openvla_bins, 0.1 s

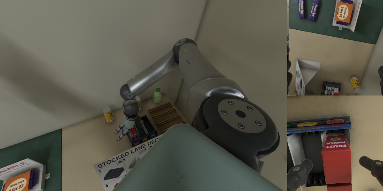R -63 211 739, -1 69 73, -89 32 -31, 70, tips 0 -43 145, 23 101 131, 0 44 147, -23 101 131. L -517 126 265, 0 68 74, -51 -63 58, 126, tips 0 76 145, 23 -74 147, 0 -74 147, -23 -74 147. Base. Head -46 47. Camera 799, 0 -68 -74

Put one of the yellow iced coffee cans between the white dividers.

128 126 126 128 128 128 140 128 128 128 128 128 128 128 128 128 128 128 128 128 128 128 128 128 128 255 128 128 128 128 128 128 128 128 128 128 128 128 128 128 128 128 128
